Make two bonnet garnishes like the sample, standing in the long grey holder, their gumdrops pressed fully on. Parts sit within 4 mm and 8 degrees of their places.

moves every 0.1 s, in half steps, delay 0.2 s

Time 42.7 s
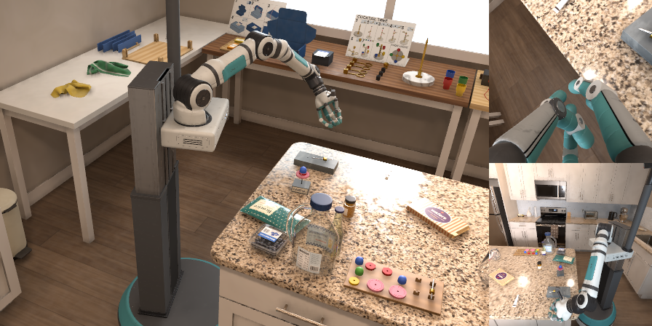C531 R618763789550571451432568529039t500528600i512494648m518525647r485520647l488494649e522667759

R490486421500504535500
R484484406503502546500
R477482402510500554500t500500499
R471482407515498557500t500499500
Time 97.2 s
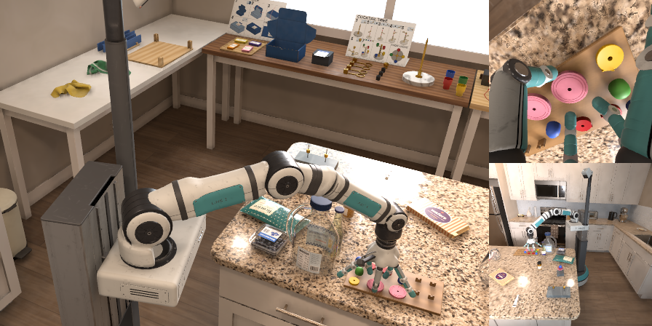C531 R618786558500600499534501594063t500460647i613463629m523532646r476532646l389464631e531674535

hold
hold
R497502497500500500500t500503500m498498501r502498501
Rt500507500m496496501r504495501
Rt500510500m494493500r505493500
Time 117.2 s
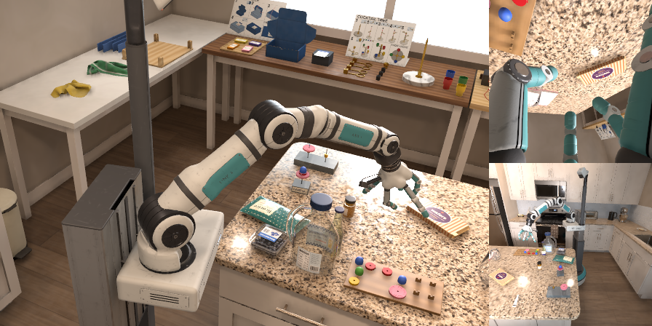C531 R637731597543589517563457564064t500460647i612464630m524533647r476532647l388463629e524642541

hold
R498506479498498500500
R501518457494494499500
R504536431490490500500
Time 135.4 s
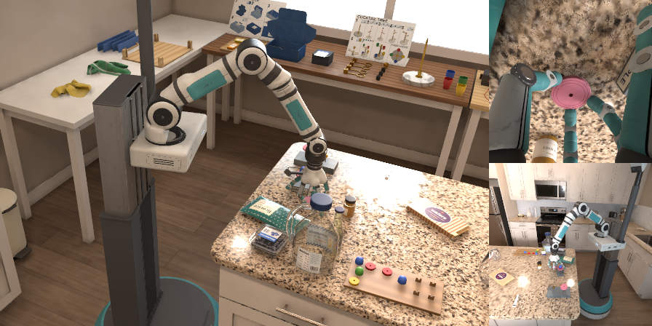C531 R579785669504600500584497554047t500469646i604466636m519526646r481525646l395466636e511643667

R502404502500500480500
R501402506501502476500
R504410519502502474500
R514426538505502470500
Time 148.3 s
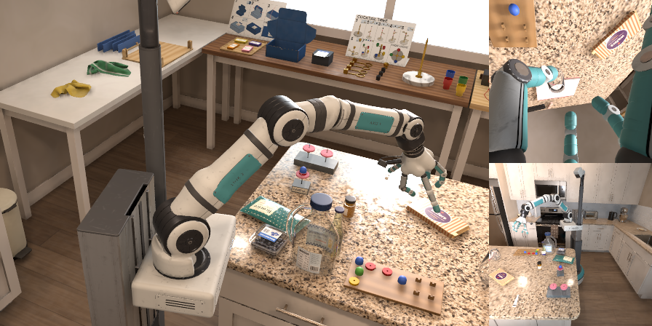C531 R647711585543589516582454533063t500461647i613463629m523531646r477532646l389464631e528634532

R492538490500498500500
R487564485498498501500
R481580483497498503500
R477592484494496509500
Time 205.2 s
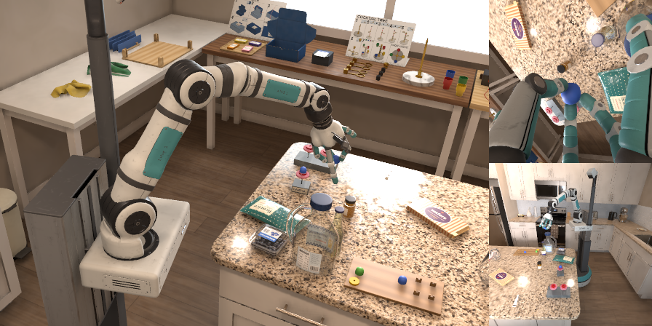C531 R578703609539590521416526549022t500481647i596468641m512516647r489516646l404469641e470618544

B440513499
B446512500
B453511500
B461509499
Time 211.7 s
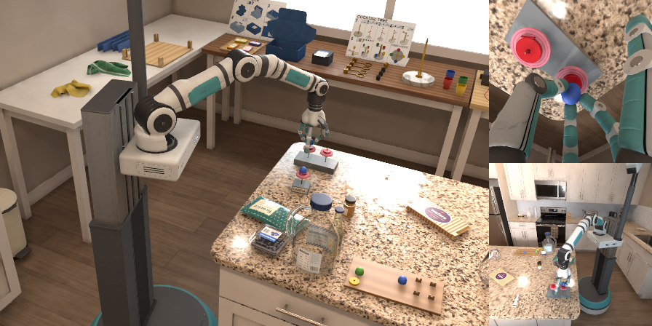C531 R584765747500600501418500557023t500482647i596469642m511517647r488516647l407470643e504664695

R496510499t500505498m498495498r503497498l499500500
R494510499i501499499l498499499
R492512498
R492512500
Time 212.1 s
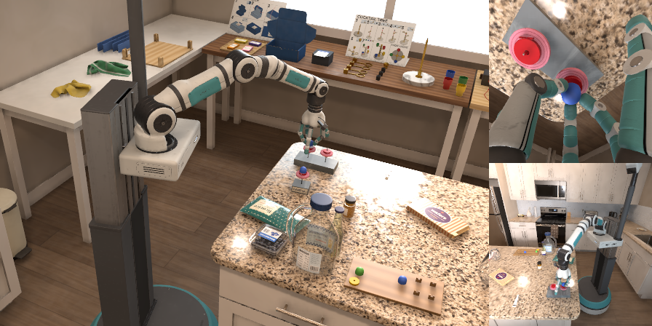C531 R584766747500600500418500557023t500481647i596469642m511517647r489516647l407470643e504665696

Rm497495497l498499499
hold
R497504497t500507497i499501501l500500499
Rt500507496i498501501m496494497r503496498l503501501
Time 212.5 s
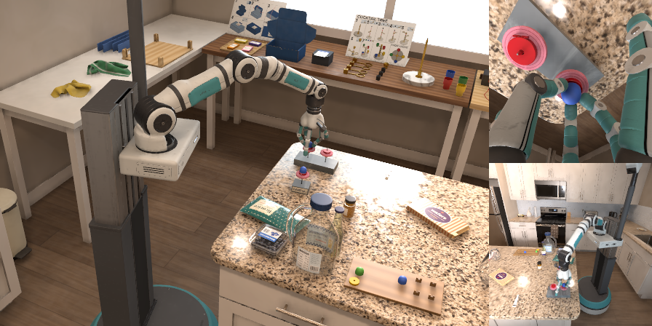C531 R583768747500600501418500557023t500481647i597468641m512516647r489516647l405469642e504665696

R495502497i497501502l504501502
R493498496t500507496l504501502
R491494496i497501502l504501502
R489490496
R487488493t500505498i499500500m497495498r502497499l500500501
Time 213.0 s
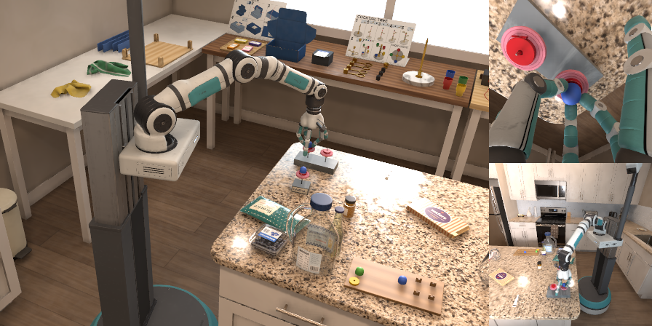C531 R583768747500600501418500557023t500481646i595469643m512516647r489516646l407470643e504665696

R491488496500500500500i502499498l497499499
R495494497m497494497r502497498l496499498
Rl496499498
hold
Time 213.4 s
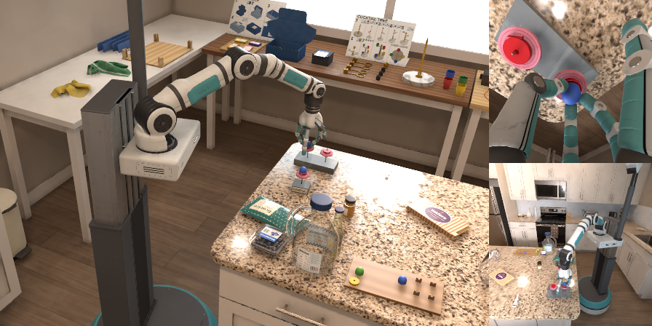C531 R581767746500600500418500557023t500481647i593470644m512517647r489516647l408470644e503662695

hold
R496502499
R496506499i501500499l499500499
R496508499
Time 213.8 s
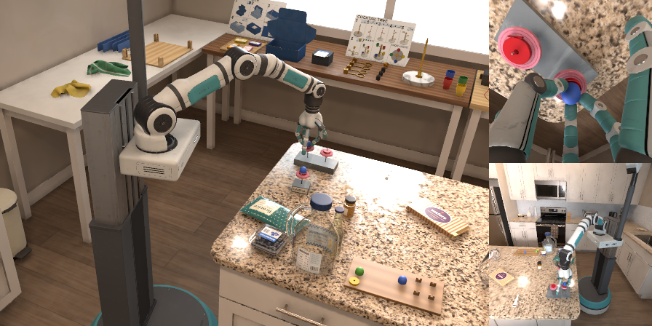C531 R581767746500600500418500557023t500481647i595469642m512517647r489516646l404469642e503662695

R497506497
R500504498
R504502501t500506497i500500501l501500501
R506502501t500507497i498501502m496493496r503496498l503501502
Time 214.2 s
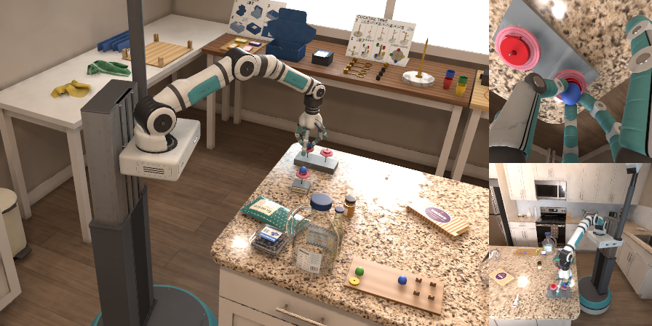C531 R581769746500600500418500557023t500481647i596469641m512516647r489516646l404469641e503663696

R508500502i496501502l505501503
R506500501i495502503
R504502501i495501502l504501502
Ri497501502
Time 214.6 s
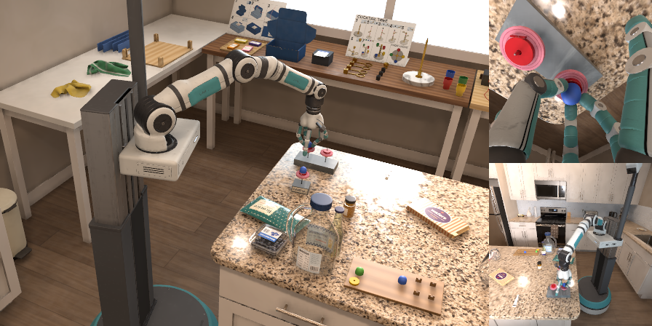C531 R583769747500600500418500557022t500481647i595469642m512516646r489516646l405469643e504665696

hold
Rm496494497r502496498l502501501
hold
R498498498
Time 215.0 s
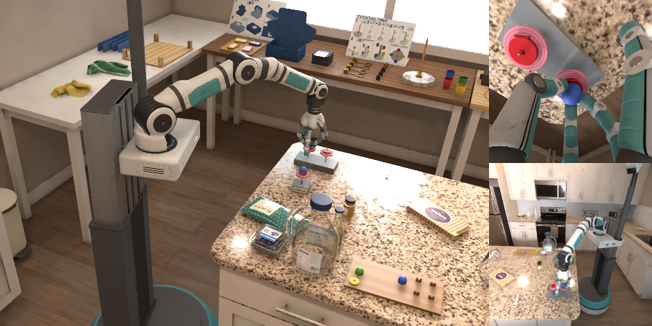C531 R584769747500600500418500557022t500481647i590471645m512516646r489516646l409470645e504667696

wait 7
Ri499500500r502497499
Rt500503499m499497499r501498500
Rt500499500i501500500m500500501r500500499
R497498497i501500500m500501500r500500499
Rm501501500r499501500
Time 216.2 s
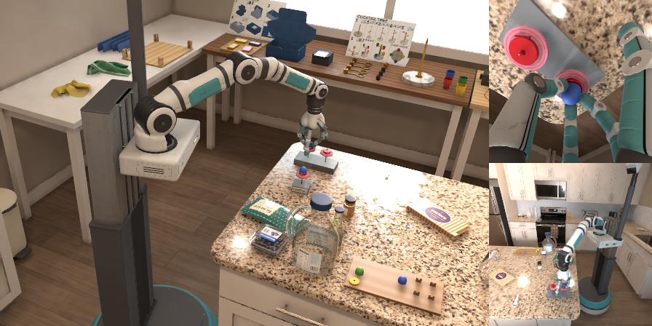C531 R584769747500600500418500557023t500481647i589471645m512516646r489516646l410471645e504666696

Rt500499499r499501500
Rm501501499r499502500
R498496500t500494500i503499499m503504500r497504500l497499499
Rt500494500i512496493m504505500r496505500l487496493
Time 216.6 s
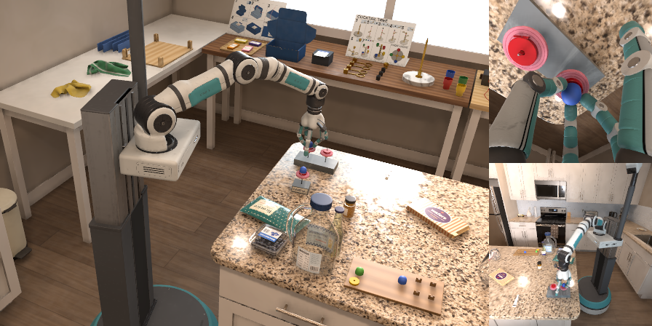C531 R584769747500600500418500557026t500479647i590471645m513518647r488517646l410471645e504666696

Ri516495489m503504500l487496492
Ri514495490l488496492
Ri510497493r499501501l492497494
Ri508497493l490497492
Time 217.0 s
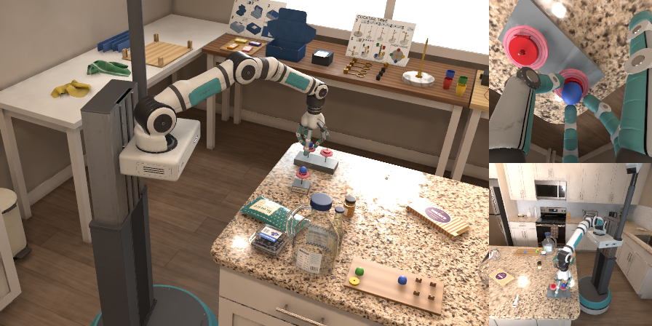C531 R584769747500600500418500557037t500473647i601467638m516522646r485521646l400467639e504666696

Ri505498495l492498493
Ri504499496
R498486498i502499498l497499497
R498468498l497499496
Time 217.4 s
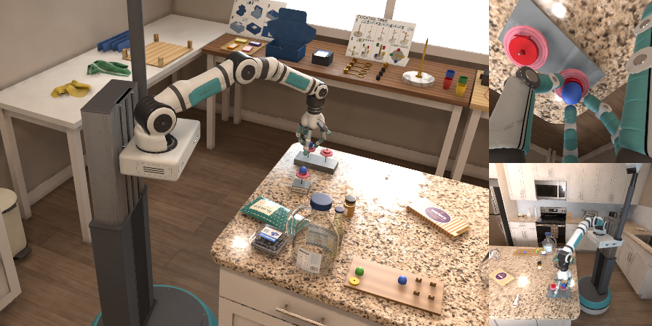C531 R584769747500600500418500557038t500473646i608465633m516522646r484522647l390464632e504666696

R500446498500500498500
R503430497503502497500i504499496
R511410496506502491500
R522396492510504484500
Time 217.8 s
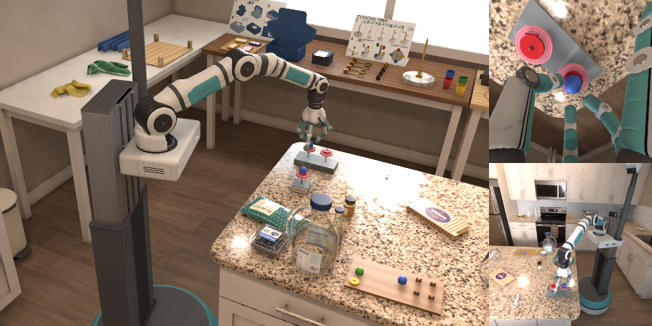C531 R585761748501600501418500557038t500473646i608464633m516522646r484522647l390465632e503663695

R527386489511506478500i502499498l496498496
R523382487513506476500
R516382481514506474500
R510382473514506474500
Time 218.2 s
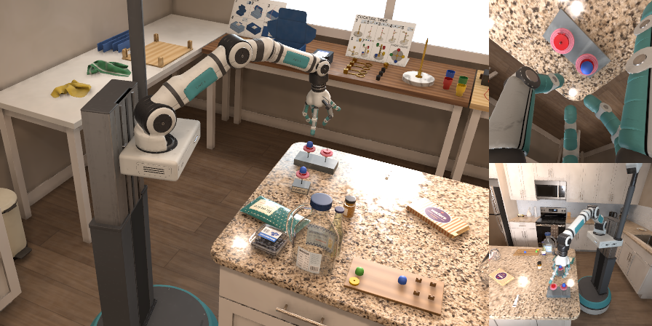C531 R590738746514599508420507560038t500473646i608465633m516522646r484522647l390464632e498649691

R501388467513506476500i504499496
R494398462511508476500
R489420465510506482500
R487444473507504487500i502500498
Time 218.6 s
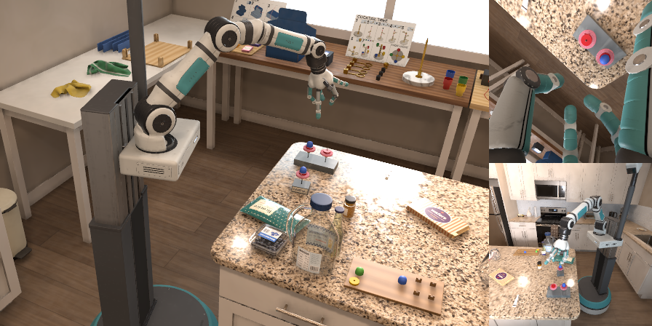C531 R593714741533593517425514565038t500473646i608464633m516522646r484522647l389464630e488632682

R491470484504502493500
R495488493
Ri503499497
hold
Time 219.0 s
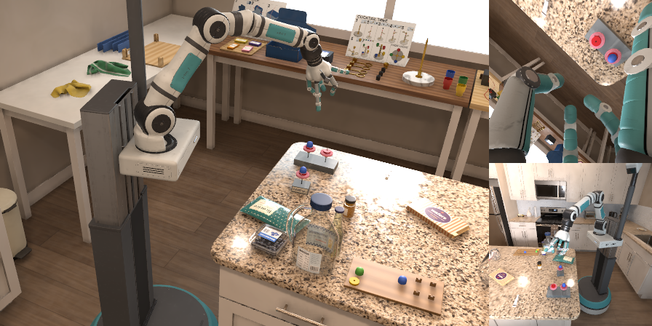C531 R591703736541589520429518568038t500473646i606466635m516522646r484522647l388463630e479623676

hold
B500498500
B498491500
B496482500
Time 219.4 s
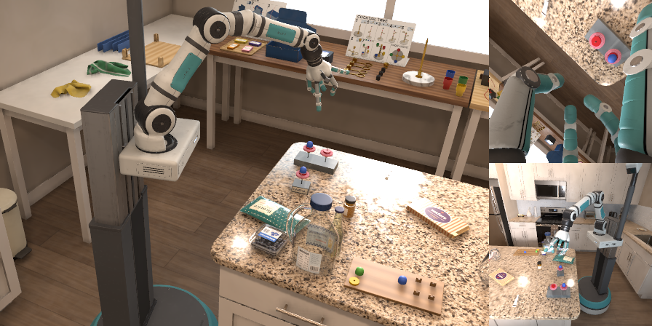C531 R592703736541589520429518568038t500473646i606466636m516522646r484522647l388463630e479623676

B494473500
B493465500
B491457500
B490451500
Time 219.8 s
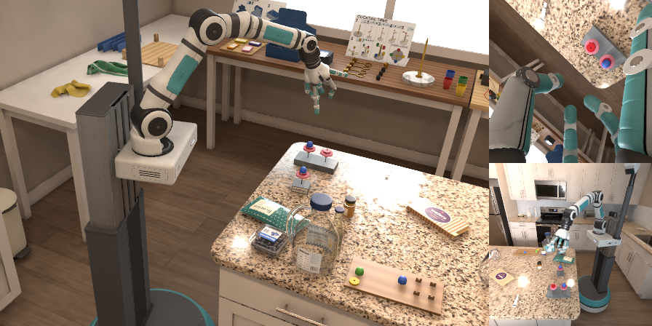C531 R588703728541589520429518568038t500473646i606466636m516522646r484522647l388463630e475622669

B489445500
B488440500
B487437500
B487434501
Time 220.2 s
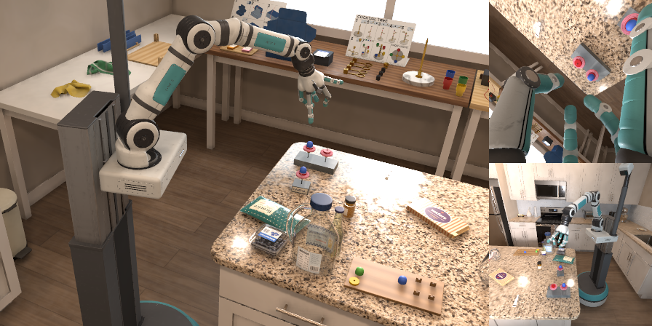C531 R580703707541589520429518568038t500473646i606466636m516522646r484522647l388463630e468623649

B486432501
B486432500
B486433500
B487435500
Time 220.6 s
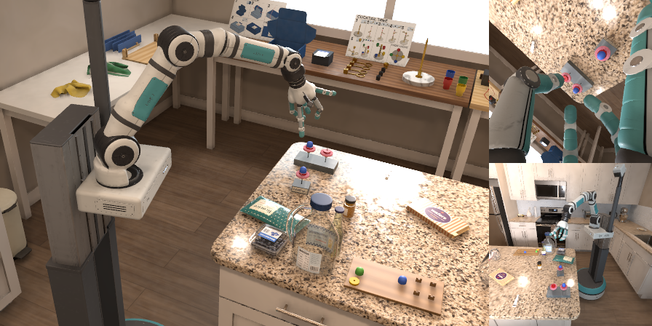C531 R569703679541589520428518568038t500473646i606466636m516522646r484522647l388463630e457623622

B487438500
B488442500
B489448500
B491454500
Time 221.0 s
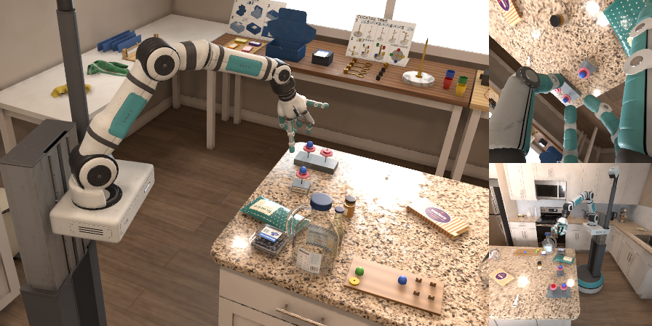C531 R558703653541589520428518568038t500473646i606466636m516522646r484522647l388463630e447623595

B492461500
B494469500
B495477500
B497486500
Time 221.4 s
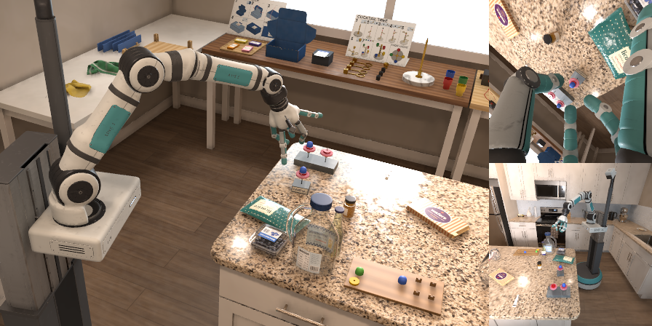C531 R551703634541589520428518568038t500473646i606466636m516522646r484522647l388463630e439623576

B499494500
B503498500
B509498500
B516495500
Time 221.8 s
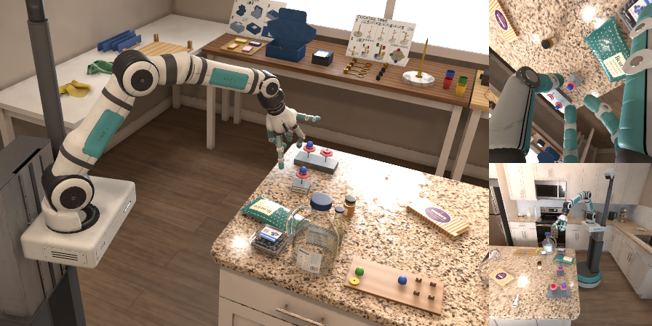C531 R549703629541589520428518568038t500473646i606466636m516522646r484522647l388463630e436623569

B522493501
B528490501
B533489500
B537488500
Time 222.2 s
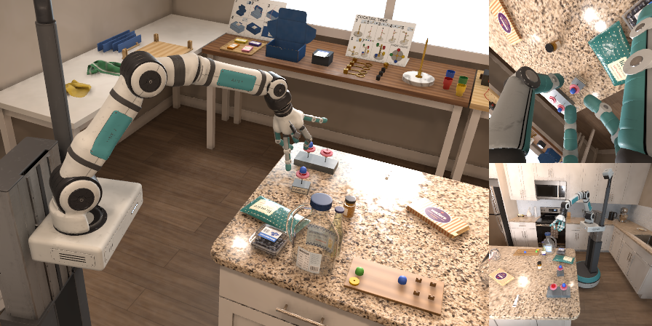C531 R556703626541589520428518567038t500473646i606466636m516522646r484522647l388463630e442623566

B542487501
B546485501
B548484500
B550484500
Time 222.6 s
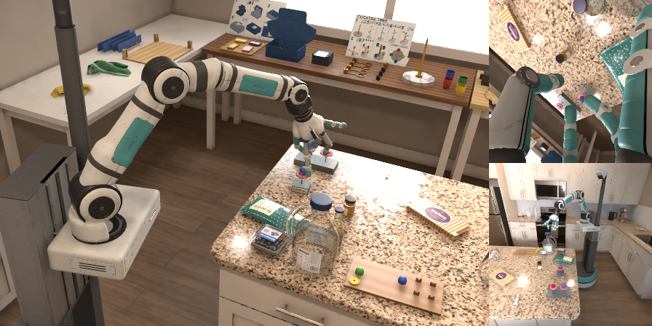C531 R571703618541589520428518567038t500473646i606466636m516522646r484522647l388463630e457623558

B551484501
B552483501
B551483501
B550484500
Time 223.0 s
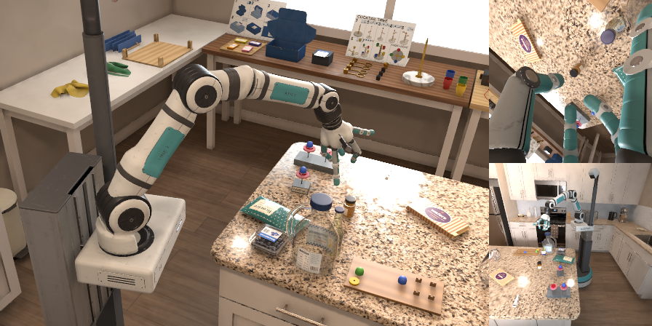C531 R592703608541589520428518567038t500473646i606466636m516522646r484522647l388463630e477623548

B548485500
B546486501
B542487501
B538488500
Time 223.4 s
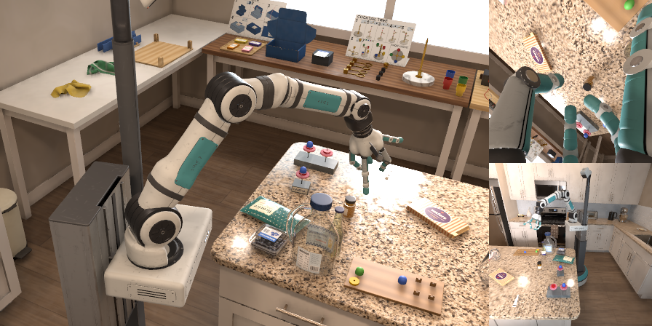C531 R612703597541589520428518567038t500473646i606466636m516522646r484522647l388463630e497623537

B533489500
B528491501
B522493500
B516495500
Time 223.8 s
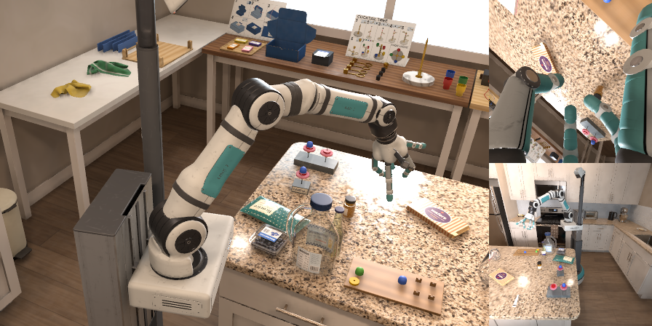C531 R627703590541589520428518567038t500473646i606466636m516522646r484522647l388463630e513623529

B510497500
hold
hold
hold
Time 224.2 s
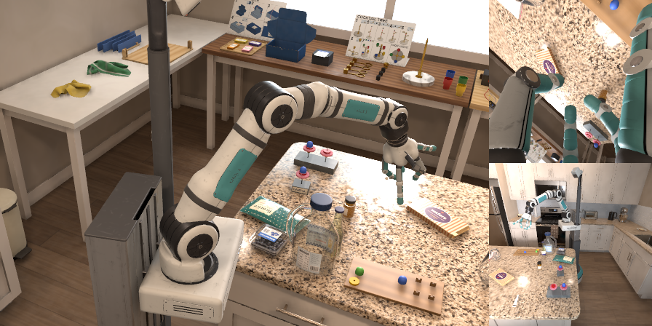C531 R633703587541589520428518567038t500473646i606466636m516522646r484522647l388463630e520623526

hold
hold
R504512491504508501500
R509528486507518504500
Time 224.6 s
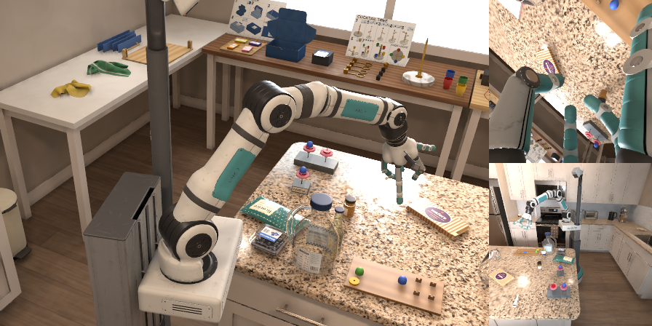C531 R632703587541589520428518567038t500473646i606466636m516522646r484522647l388463630e520623526

R517550479511530507500
R525566473514540509500
R528582467515548514500
R529592463515550516500
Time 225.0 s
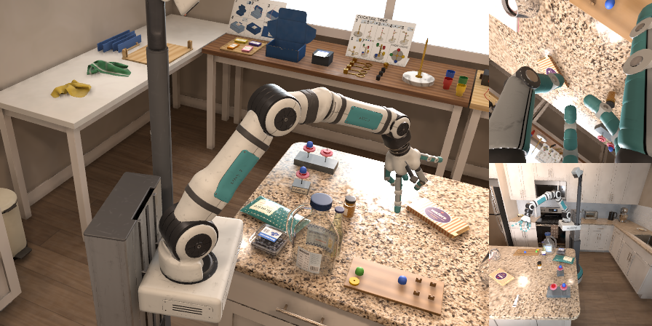C531 R636712584541589519440511579038t500473646i606466636m516522646r484522647l388463630e523625526

R525598463512550519500
R518598463507548524500
R514598464502544527500
R508600465499540531500
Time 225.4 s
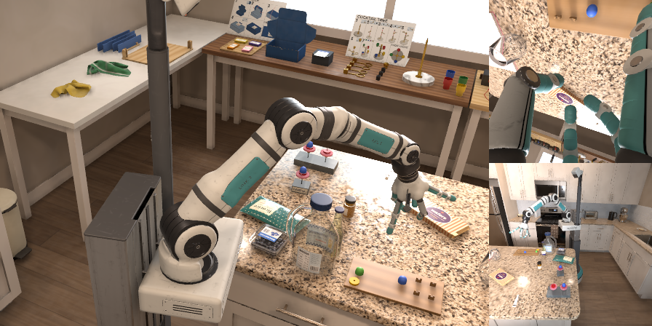C531 R642733576534593513473496596038t500473646i606466636m516522646r484522647l388463630e533634528

R501598467497536530500
R497596469496534528500
R492590474495528523500
R491584477496522520500
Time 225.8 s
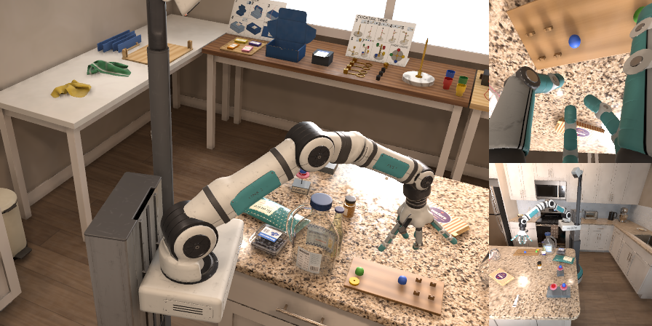C531 R644755569515599505504494600038t500473646i606466636m516522646r484522647l388463630e546650530

R490576481497516516500
R490570488498510510500
R493556494499506504500
R495538497
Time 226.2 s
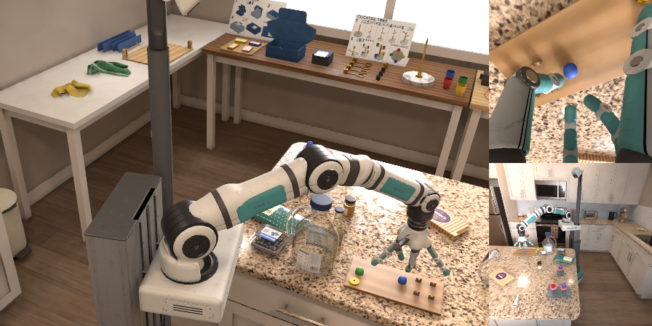C531 R642774565501600500520500598038t500473646i606466636m516522646r484522647l388463630e554666531

R497518497
hold
hold
hold
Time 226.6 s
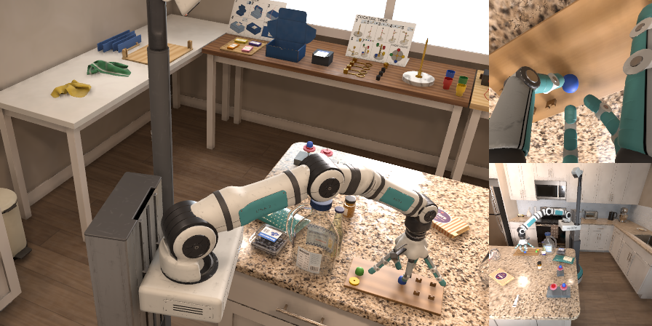C531 R641781564500600500521500598038t500473646i606466636m516522646r484522647l388463630e555673531

R498512500
R498526498
R498530498
R498520498
R496510499
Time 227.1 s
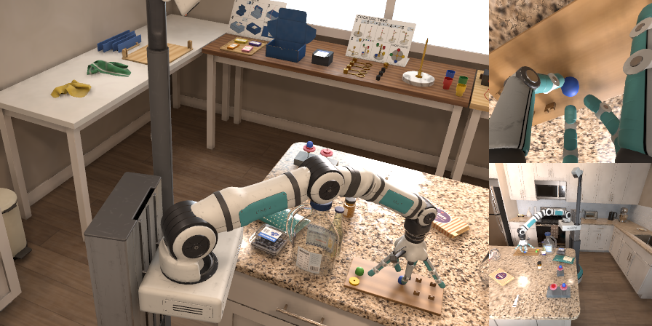C531 R641784564500600500521500598038t500473646i606466636m516522646r484522647l388463630e556675531

R496500499
hold
hold
Rt500502500i507498493m500499500r501498500l499500499
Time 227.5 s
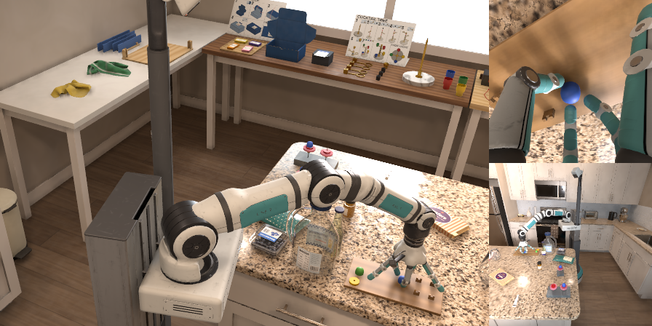C531 R642788564500600500521500598038t500473646i606466636m516522646r484522647l388463630e556677532

Rt500505500m498496500r503495500
Rt500508500m495493500r505493499
Rt500510500m494491500r507491499
Rt500510500m493491500r504495500
Rt500503500m497496500r501498500
